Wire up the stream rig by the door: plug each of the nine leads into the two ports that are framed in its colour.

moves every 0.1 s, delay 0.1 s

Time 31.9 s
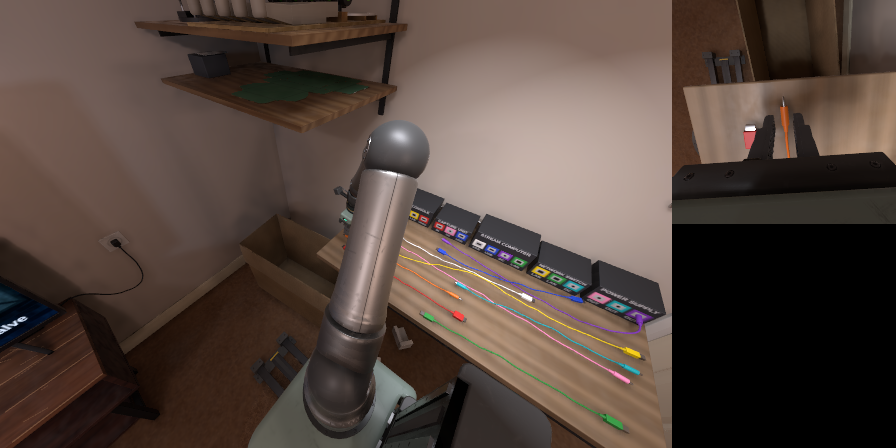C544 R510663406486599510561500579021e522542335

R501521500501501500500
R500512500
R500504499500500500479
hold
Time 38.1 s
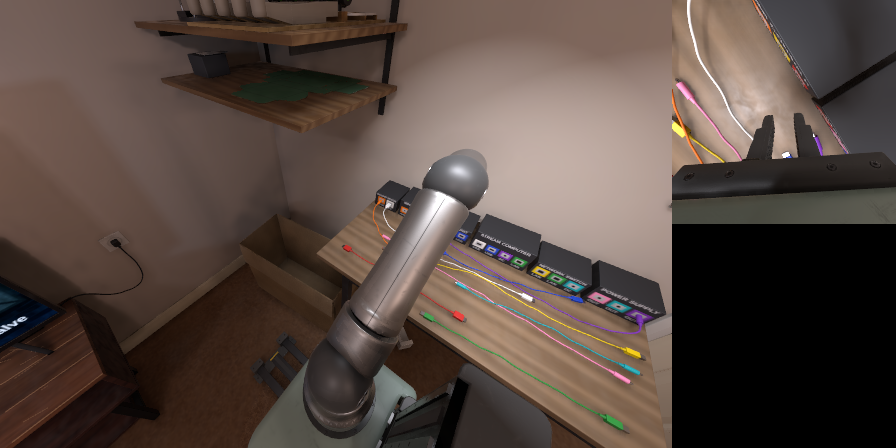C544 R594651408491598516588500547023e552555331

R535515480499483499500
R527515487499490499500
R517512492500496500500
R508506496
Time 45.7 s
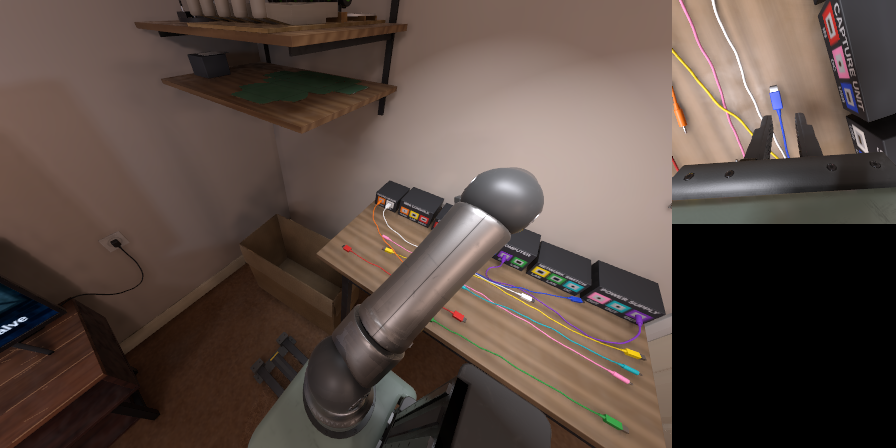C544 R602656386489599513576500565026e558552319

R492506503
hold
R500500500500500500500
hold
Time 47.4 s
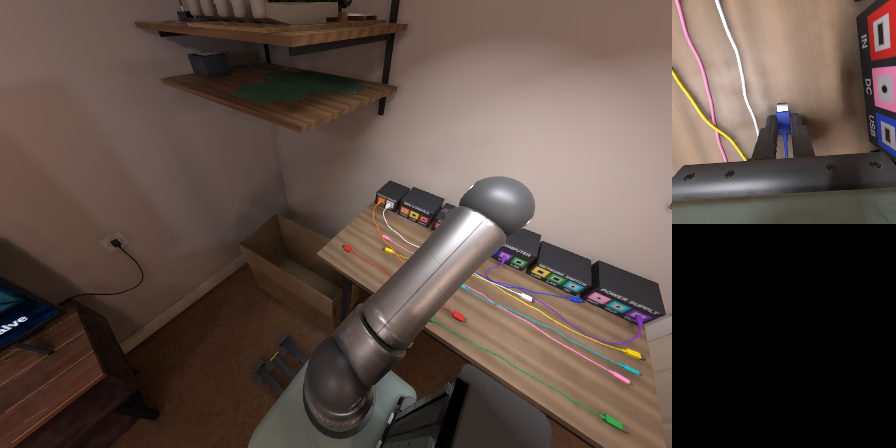C544 R601669386488598513574500567015e561557322

R489475509500514500500
R486475513500525500500
R485480516500531500500
R487485515500532500500
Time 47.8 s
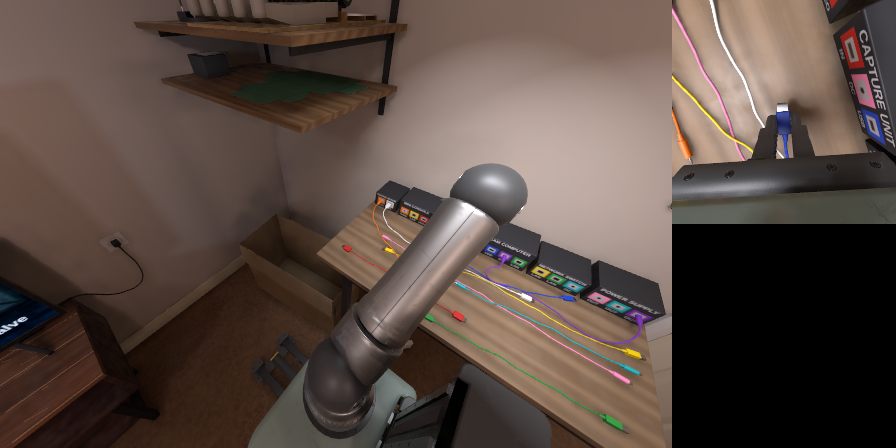C544 R595658392493598516592500539015e552549324

R498490511501532500500
R510494504501532500500
R518498498500532500500
R521501494500532501500
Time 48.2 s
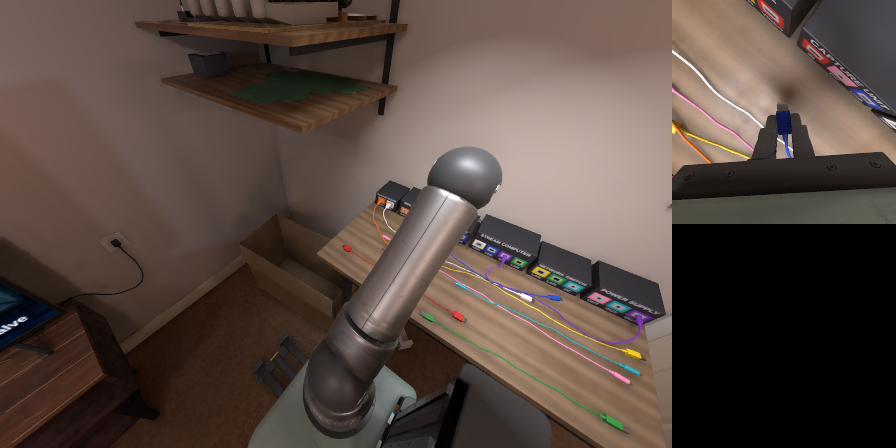C544 R596655394501598518600500496015e545547327

R524503493501532500500
R527504494500532500500
R528508499500527500500
R527512504500521499500
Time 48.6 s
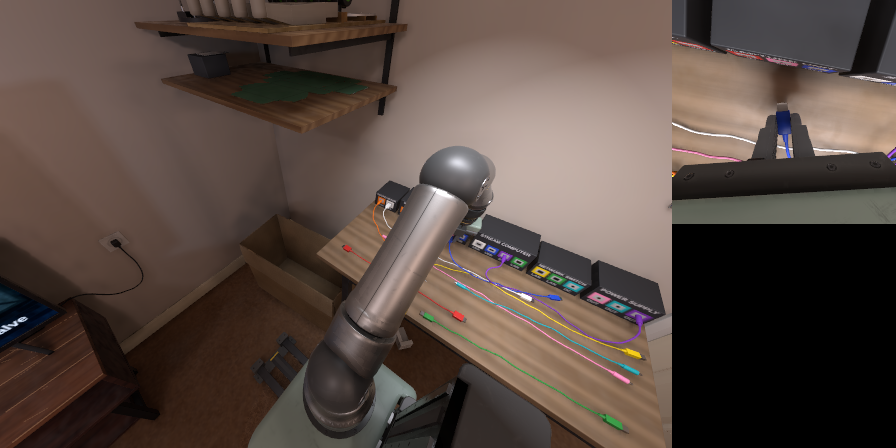C544 R607656392509598516587501450015e546551332

R521512506500512499500
R513510507
R507506504
hold
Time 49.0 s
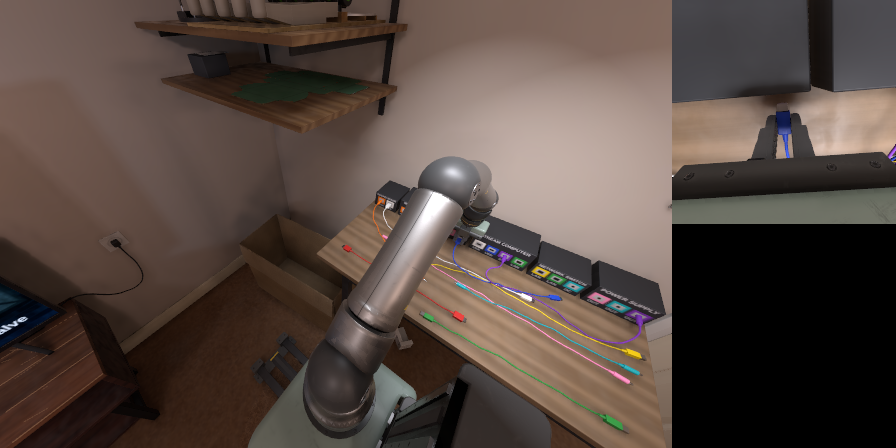C544 R615661394512598514578500438015e549558336

R500500500
hold
hold
R501500502
R503500504500501501500
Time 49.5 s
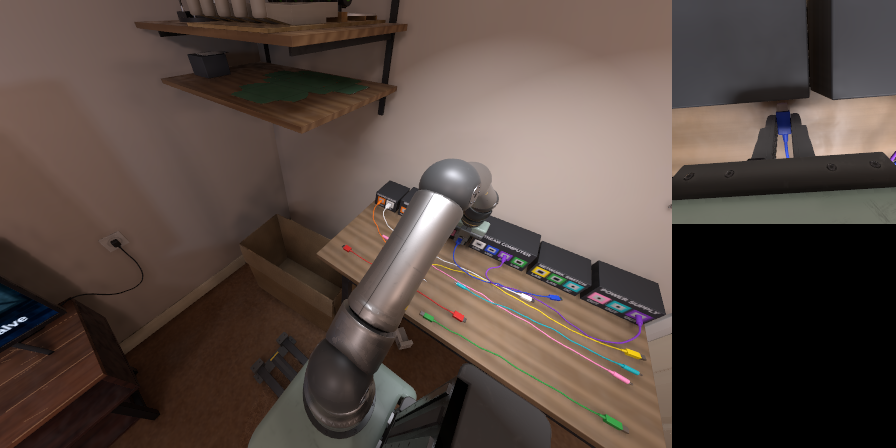C544 R616661395512598514578500438015e549558336

R504500505
R506499506500500500500
R506500507
R506500508
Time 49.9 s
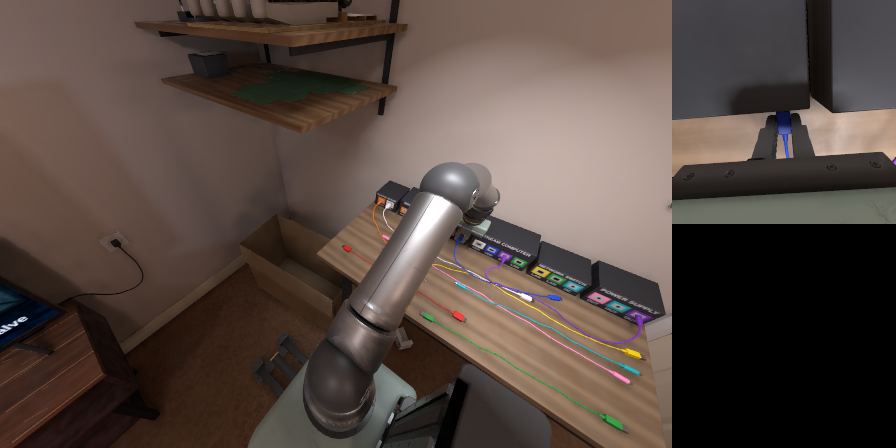C544 R618661397510599513578500437015e551561338

R508500510
R508500511
R504500505
R501500501
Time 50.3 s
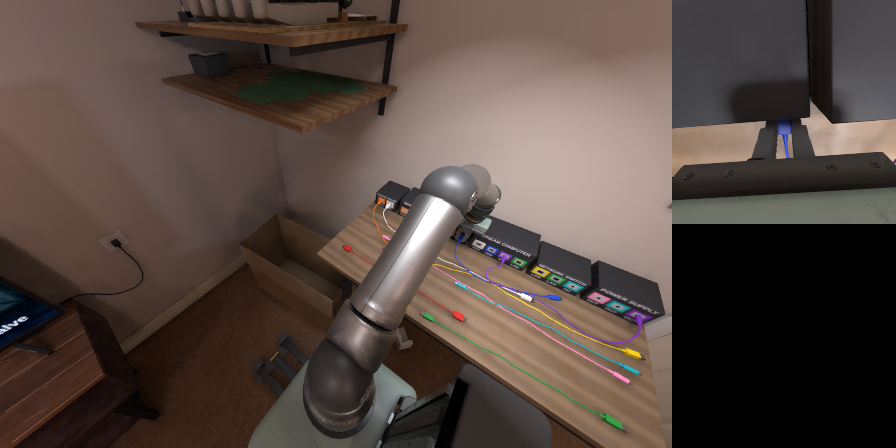C544 R618661398510599513578500437015e551562339

R500500500
hold
hold
R500500500500500500510
R500500500500500500509
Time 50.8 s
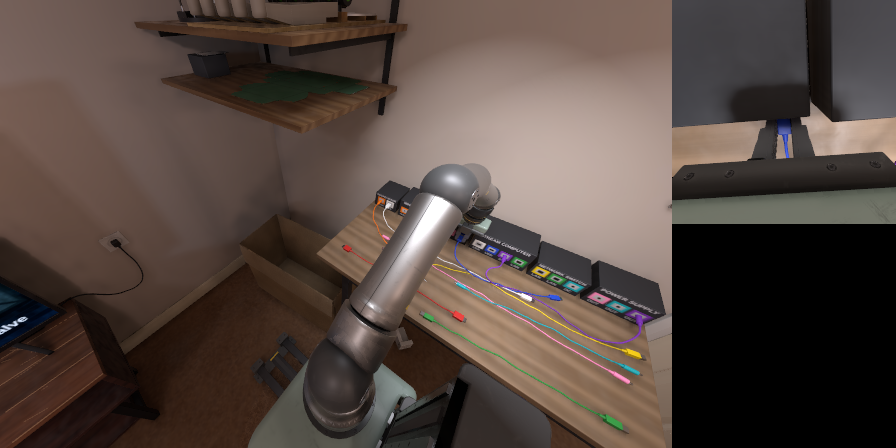C544 R618661398511598514578500437022e550561338

hold
hold
R497495497
R493486492
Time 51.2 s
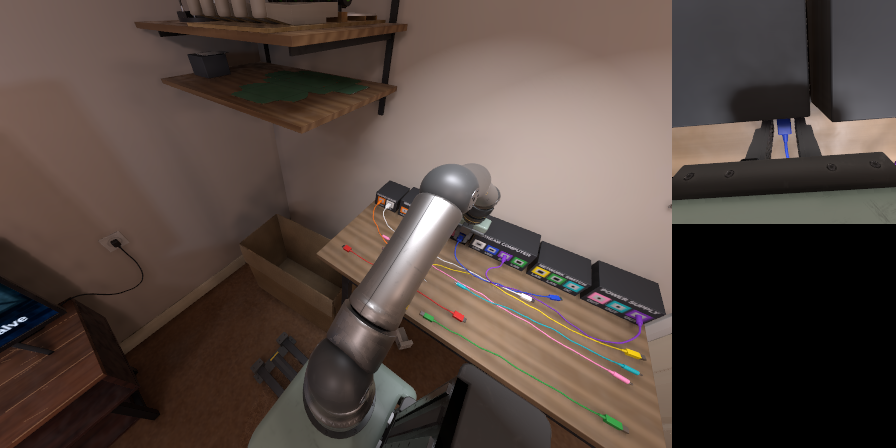C544 R618661397511598514578500437024e550560338

R486478484500505500497
R476475476500514500500
R470480474500523500500
R470490475499530500500
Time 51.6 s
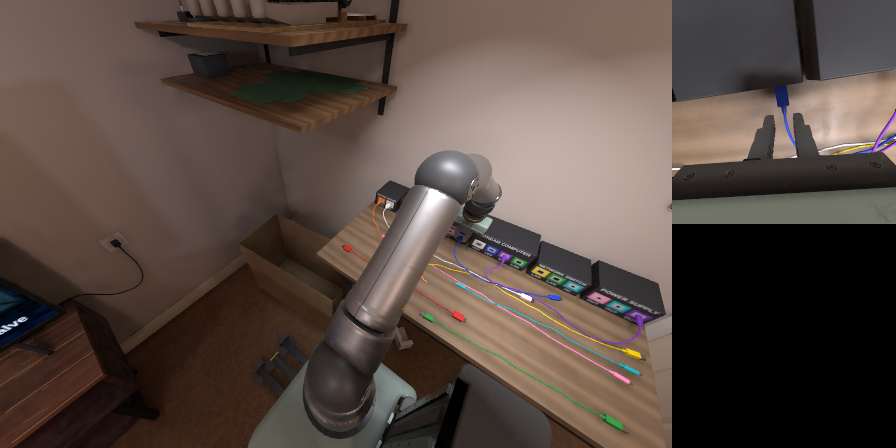C544 R608651388514598512564501423021e539547333

R472497477499534501500
R473499479500535501500
R474500480500535500500
R476501482499535500500
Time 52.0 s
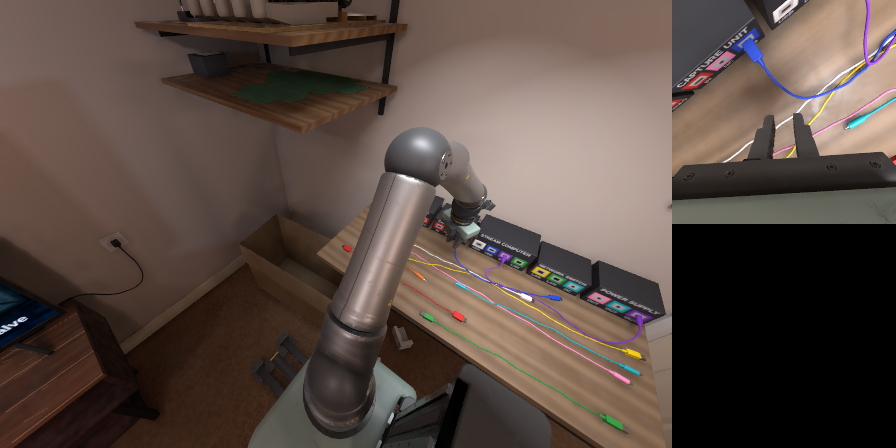C544 R596650378518598504516501401021e525541333

R476500482499535501500e477496503
R476500481500535501500
R475502480500535500500
R473505481499535500500
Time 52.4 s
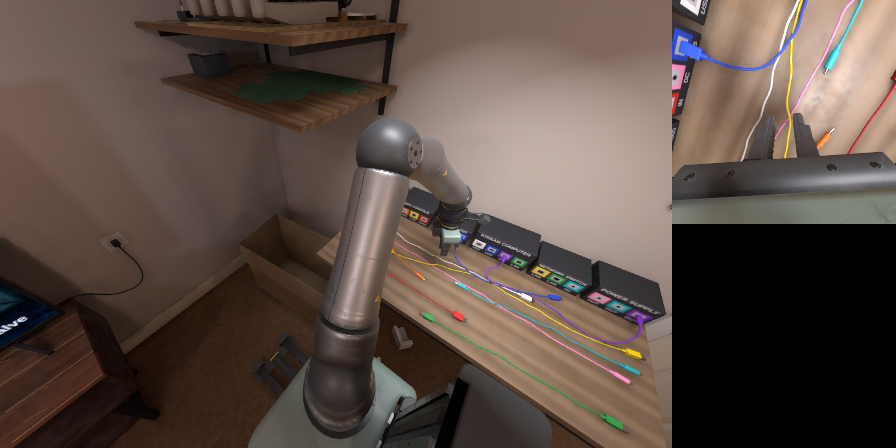C544 R585650370516598494463501407021e514539334

R473509480499533501500
R474513479500529501500
R477515482500522500500
R482513487500511500500
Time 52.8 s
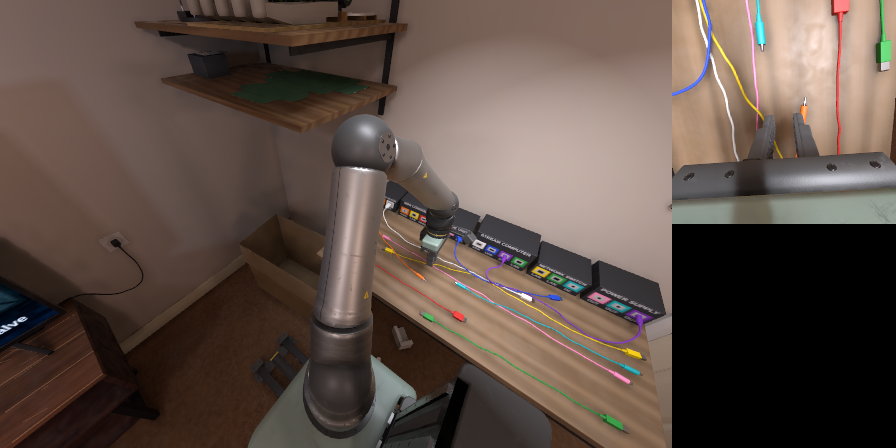C544 R575655362512599488429500430021e506539336

R489509492500504500500
hold
hold
hold
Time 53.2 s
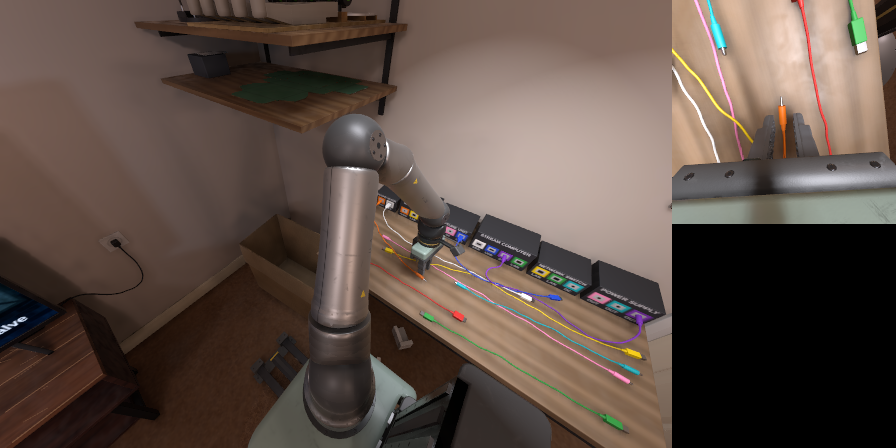C544 R571658359511599487424500435021e505539336

hold
R500513502500501500500
R500525503500502500500
R500526503
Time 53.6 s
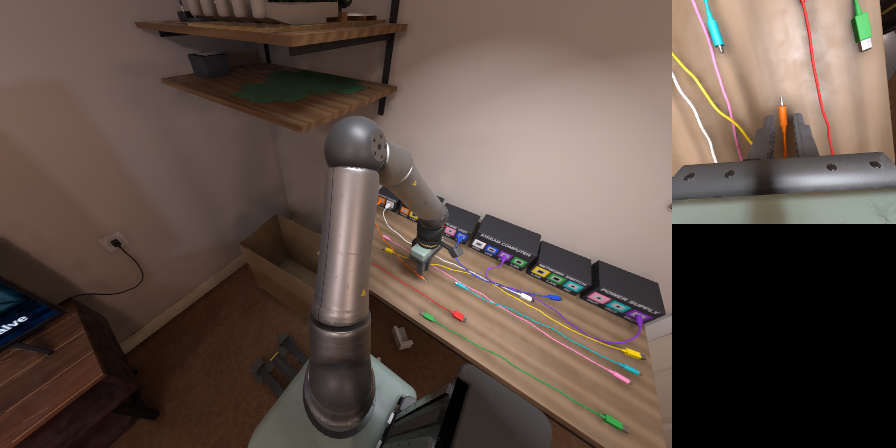C544 R571665360511599487423500436021e506542339

R500521501500501500500
R500513500
hold
R500501500500500500479
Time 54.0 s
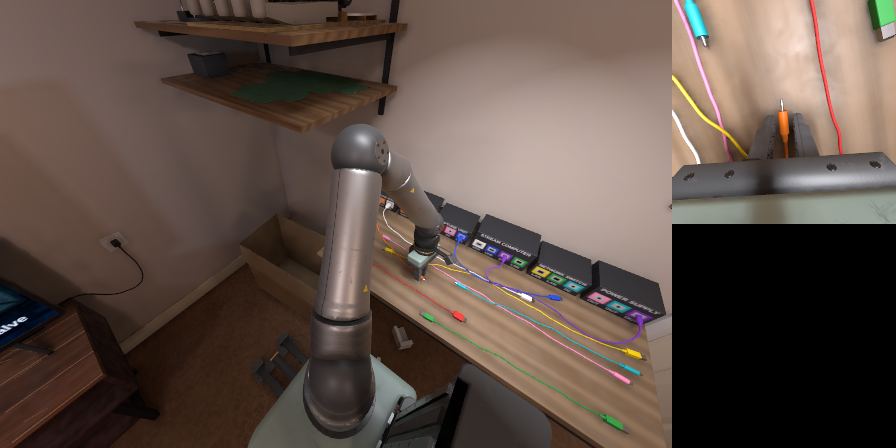C544 R571669360511599487423500436021e508545343

hold
hold
hold
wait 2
R499489505500498500500
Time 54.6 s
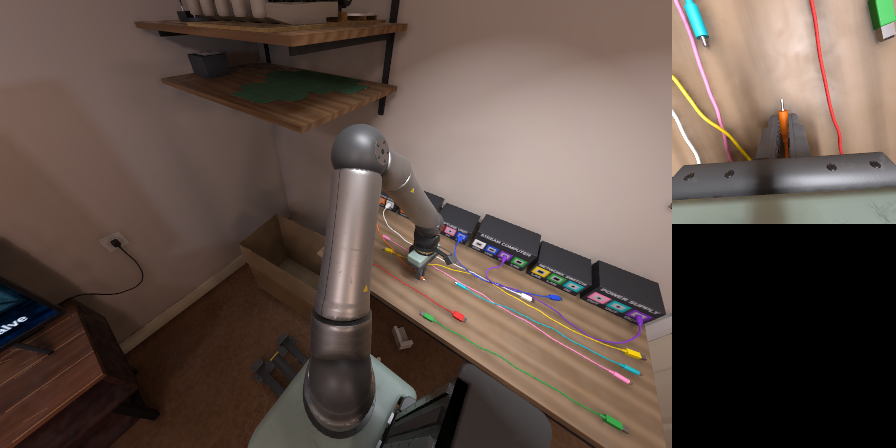C544 R571669360511599487423500437010e508545343

R499477512500495500500
R498470521500486500500
R496470531500476500500
R495479539500470500500
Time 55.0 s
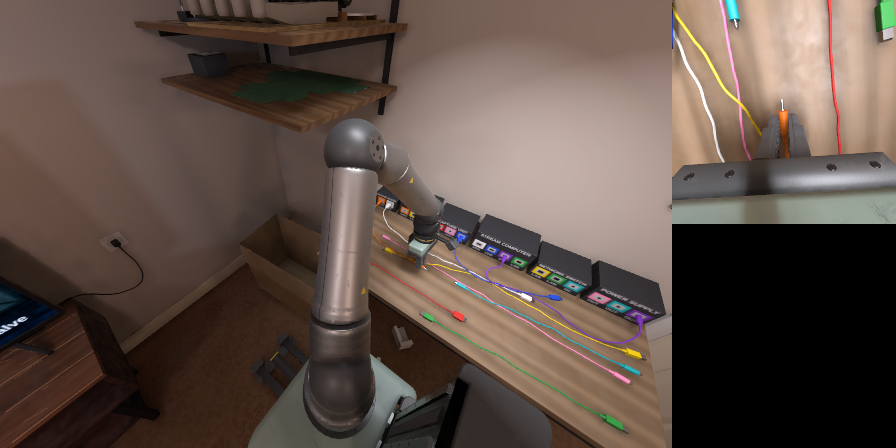C544 R570657369513599489438500421010e504541338

R495491543500467500500
R495499544500465500500
R495500543500464500500
R496500542501464499500
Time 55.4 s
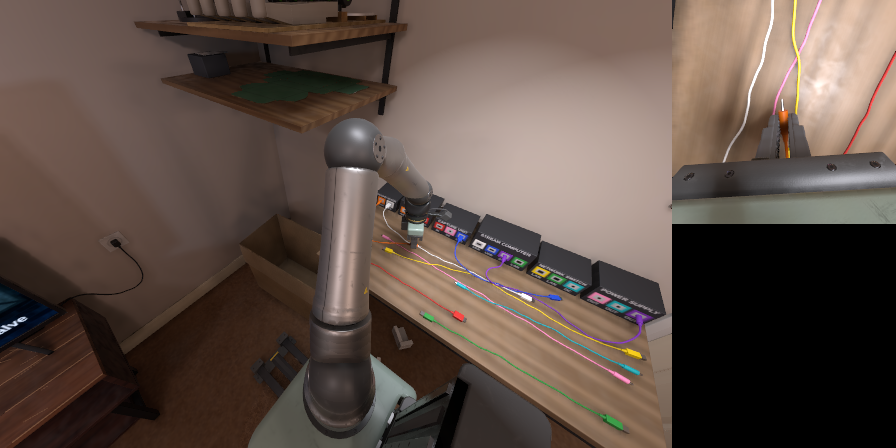C544 R568655388517599497487499401010e506543340

R495500541501463500500
R494500541500463500500
R495500543500464500500
R495500545501466500500
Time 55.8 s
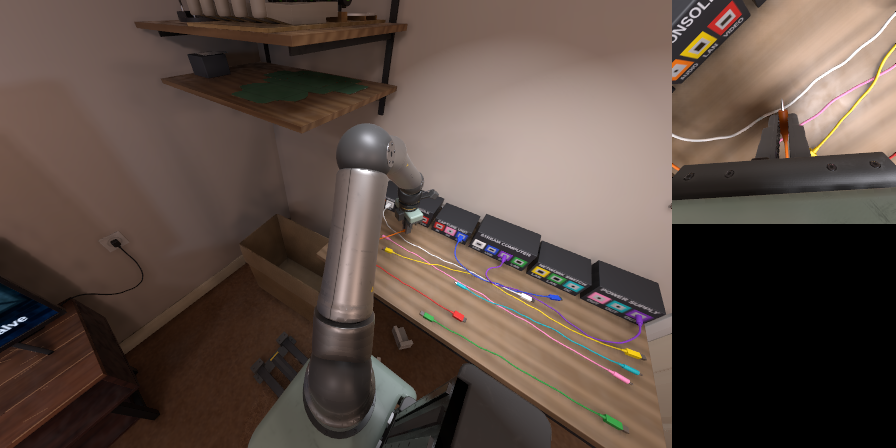C544 R565655410516598508548499412010e512546343

R496502545501467500500
R500507545501472500500
R505512541500479500500
R508514530500488500500
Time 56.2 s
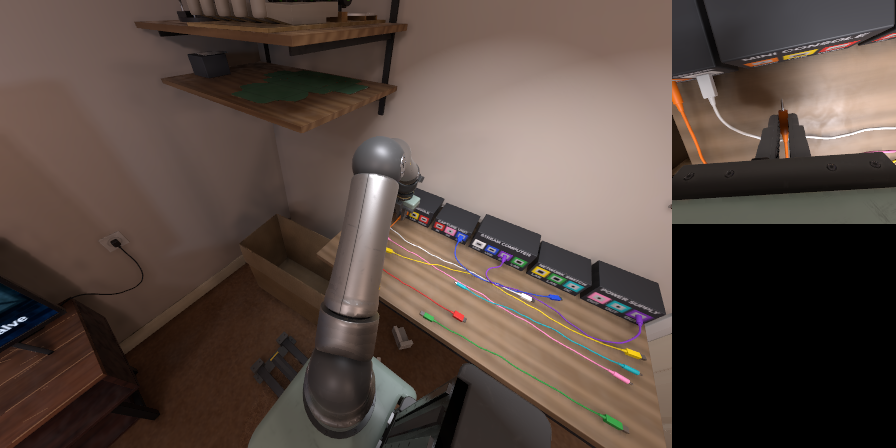C544 R565658427512598513576500435010e520556350

R508513517
R505507507
R502502502
hold
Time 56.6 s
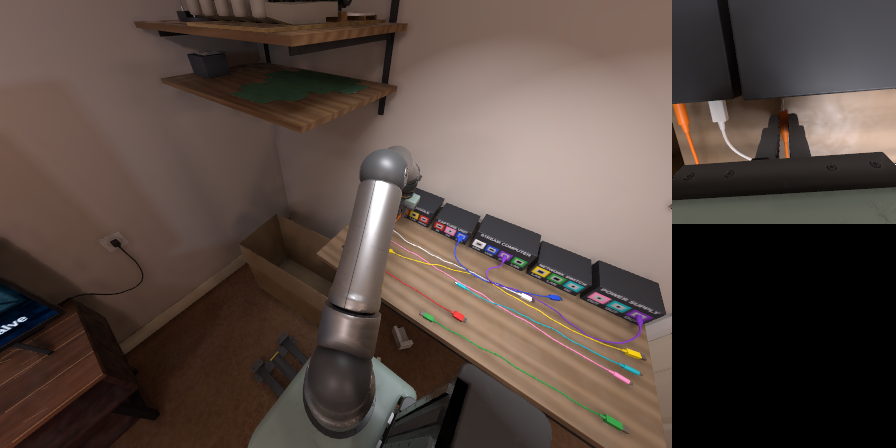C544 R568661432511598514578500438010e522561353

hold
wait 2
R501500501
R503500503
R504500504
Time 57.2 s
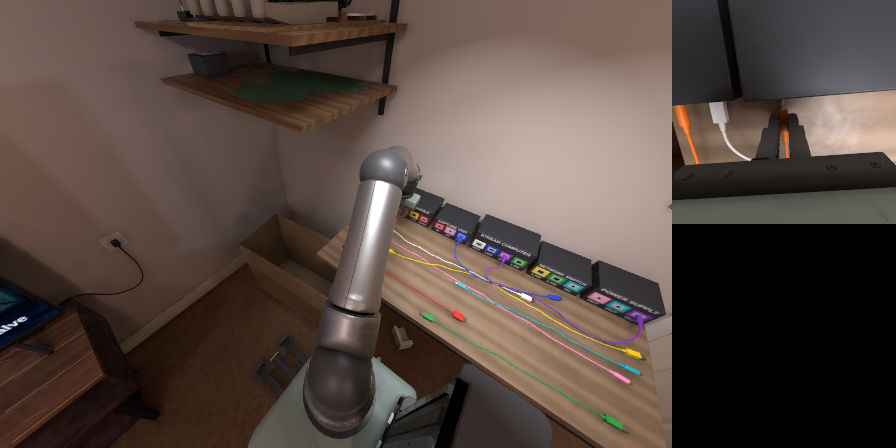C544 R568661432511598514578500438010e523562354

R505501505
R505501506
R505500507501500500500
R506500508
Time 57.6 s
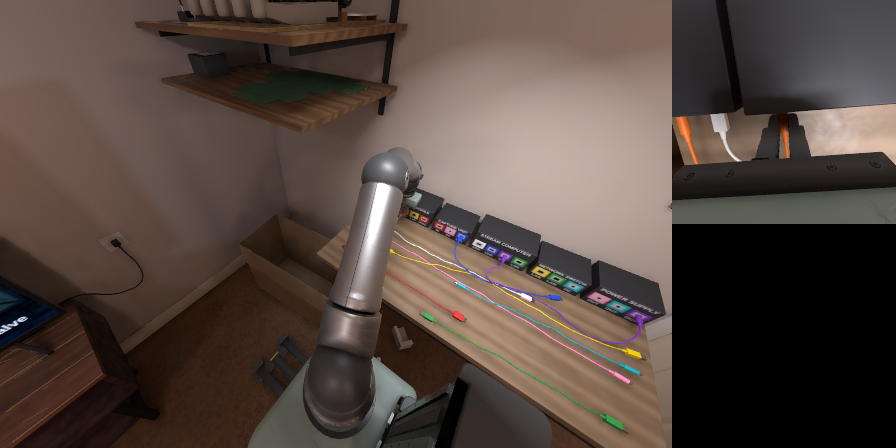C544 R570662435510599514578500438010e524565355

R506500508
R507500510
R508500510
R503500504
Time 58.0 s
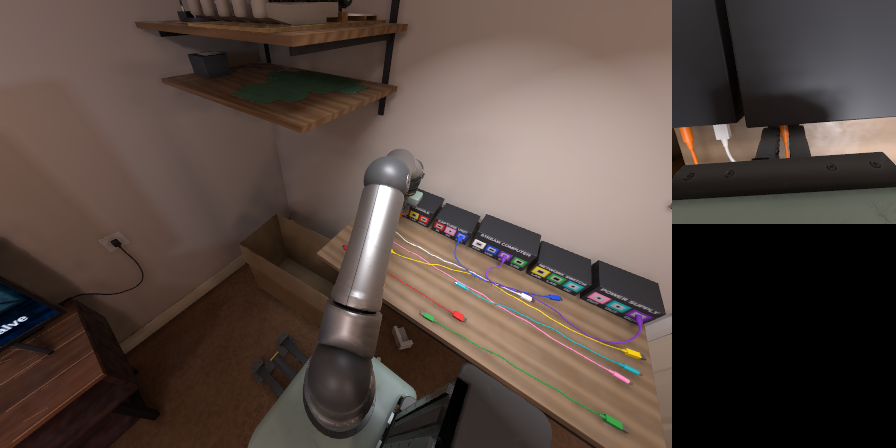C544 R571661436510599512578500438010e526567357

R500500501
R499500500
hold
hold
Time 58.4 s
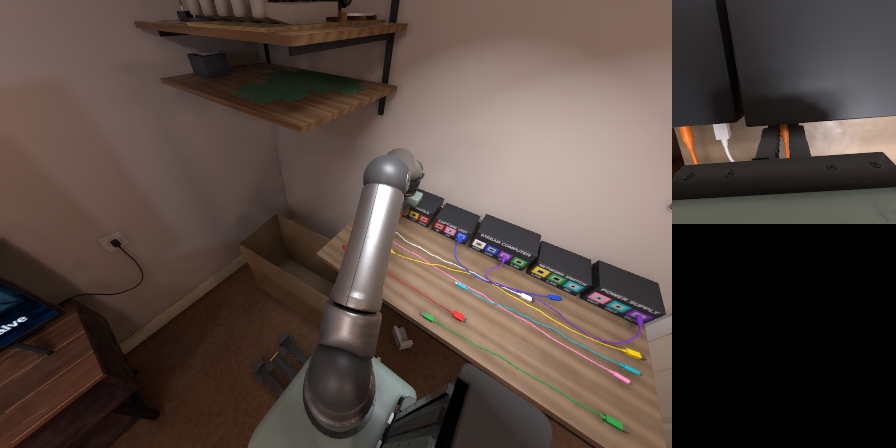C544 R571662436511598514578500438010e525566355

R500500500500500500510
hold
hold
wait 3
R499498499
